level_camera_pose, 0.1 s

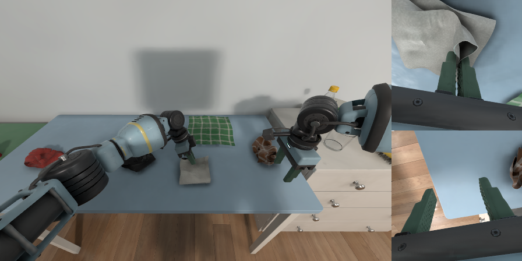R 278 397 282, 0 100 0, -1 0 100, 58. L -12 508 404, 36 92 -16, 3 16 99, 5. Base. Head 0 40. Camera 1339, 0 64 77, 100 0 0
R569599321500600500499500600058 L497627351536592484503516599005 B500500500 E500500

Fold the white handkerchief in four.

R570599321 L497627352531594487501514599018
